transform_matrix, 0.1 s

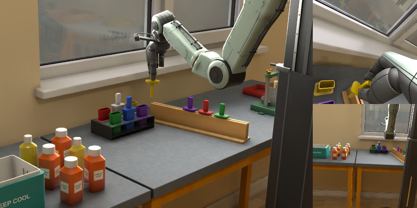R 118 -608 208, -1 1 -100, -40 -91 0, 0, tips 19 45 148, 22 71 150, 8 54 77, -13 50 69. Base. Camera 1183 1103 702, -51 -81 -29, -85 53 3
matrix: 0.915 -0.404 -0.009 0.118 -0.404 -0.915 0.005 -0.608 -0.010 -0.001 -1.000 0.208; gripper: 0.000; thumb: 0.019 0.045 0.148; index: 0.022 0.071 0.150; middle: 0.008 0.054 0.077; ring: -0.013 0.050 0.069
base: 0.000 0.000 0.000

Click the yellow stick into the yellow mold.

matrix: 0.985 -0.171 -0.003 0.151 -0.171 -0.985 -0.001 -0.623 -0.002 0.002 -1.000 0.212; thumb: 0.020 0.056 0.144; index: 0.023 0.058 0.146; middle: 0.008 0.054 0.076; ring: -0.014 0.052 0.068
